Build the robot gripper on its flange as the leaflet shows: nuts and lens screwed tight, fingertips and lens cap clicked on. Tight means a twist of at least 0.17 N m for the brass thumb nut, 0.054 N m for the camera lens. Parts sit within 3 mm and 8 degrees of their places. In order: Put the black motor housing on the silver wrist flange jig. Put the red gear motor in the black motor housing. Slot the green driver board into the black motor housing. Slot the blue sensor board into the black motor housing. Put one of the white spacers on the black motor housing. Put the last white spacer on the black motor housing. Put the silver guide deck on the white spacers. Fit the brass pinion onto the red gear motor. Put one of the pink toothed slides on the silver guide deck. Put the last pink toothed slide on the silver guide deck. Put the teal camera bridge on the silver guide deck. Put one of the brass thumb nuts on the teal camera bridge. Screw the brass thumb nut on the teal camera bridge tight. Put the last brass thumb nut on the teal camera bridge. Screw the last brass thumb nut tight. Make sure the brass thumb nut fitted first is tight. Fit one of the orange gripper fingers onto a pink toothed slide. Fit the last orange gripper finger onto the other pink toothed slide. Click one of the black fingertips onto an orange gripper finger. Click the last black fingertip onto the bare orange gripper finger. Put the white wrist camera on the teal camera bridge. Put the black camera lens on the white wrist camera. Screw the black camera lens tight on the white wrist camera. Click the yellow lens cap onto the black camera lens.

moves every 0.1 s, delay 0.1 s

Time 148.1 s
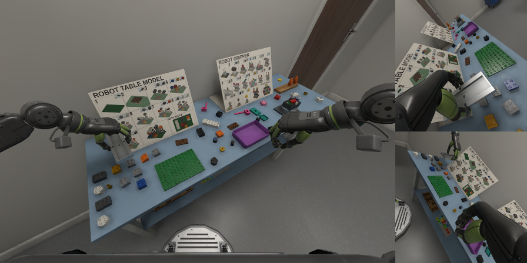C550 R564591310499600500416499554003t515538624i523556625m506557624r490543556l478541551e636556243 L425610328499600501420500440052t514486625i524420625m507419626r490457556l478458551e371558252 E500549

B536440500
B537438500
B537437500
B537436500
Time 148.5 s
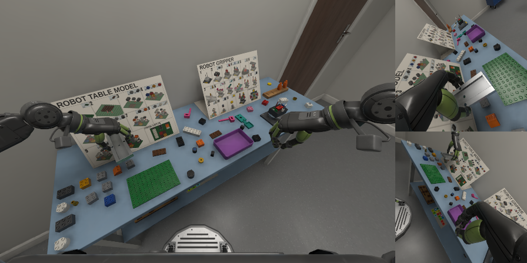C550 R564591310499600500416499554003t515538624i523556625m506557624r490543556l478541551e637556243 L425610328499600501420500440052t514486625i524420625m507419626r490457556l478458551e371558252 E500549

B537436500
Lt503466492m499519495 B537436500
B537437500
B537438500
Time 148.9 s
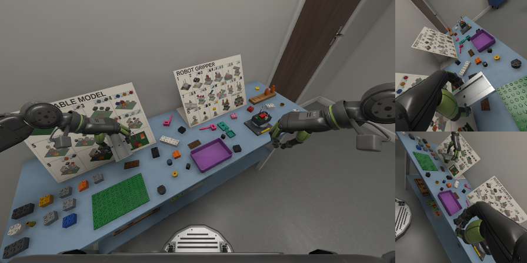C550 R564591310499600500416499554003t515538624i523556625m506557624r490543556l478541551e633556241 L425610328499600500420500440052t514486625i524420625m507419626r490457556l478458551e367558250 E500549

B536439500
B535441500
B534442500
Lt504466492 B532445500
